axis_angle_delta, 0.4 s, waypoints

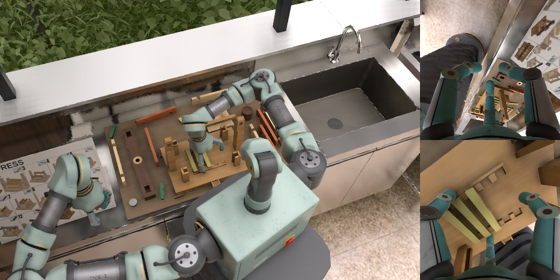R 426 -128 67, -4 -20 -98, -97 -24 9, 123, tips 0 -73 146, 56 32 148, -61 36 147. L 333 342 306, 0 0 -100, 78 62 0, 36, tips 0 27 147, 22 -13 147, -22 -13 146. Base. Camera -245 350 1352, 46 -34 -82, -59 -81 0

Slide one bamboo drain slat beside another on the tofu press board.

right position: 0.0 0.0 0.0; rotation: -0.62 -0.78 -0.05 0.2; gripper: 13.7; thumb: 0.0 -0.4 0.0; index: 1.0 0.6 -0.1; middle: -0.6 0.2 0.0
left position: 0.0 0.0 0.0; thumb: 0.0 0.0 0.0; index: 0.0 0.0 0.0; middle: 0.0 0.0 0.0
base: 0.0 0.0 0.0
